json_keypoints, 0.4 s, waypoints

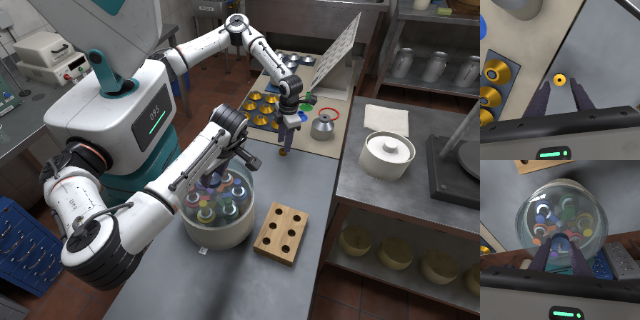R 329 -88 1074, -29 17 -94, -50 -86 0, 42. L 496 252 913, -1 0 -100, 50 -86 -1, 49. Base. Camera 537 -521 1654, -19 65 -73, 97 23 -4
{"right": {"points": [363.9, -108.3, 1187.2, 344.2, -61.0, 1074.5, 313.2, -114.2, 1074.3]}, "left": {"points": [497.1, 251.5, 1033.2, 513.5, 222.3, 913.0, 479.0, 281.6, 913.4]}, "base": [0.0, 0.0, 0.000]}

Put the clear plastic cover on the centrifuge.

{"right": {"points": [364.0, -108.3, 1187.2, 347.4, -55.4, 1074.4, 309.9, -119.9, 1074.4]}}
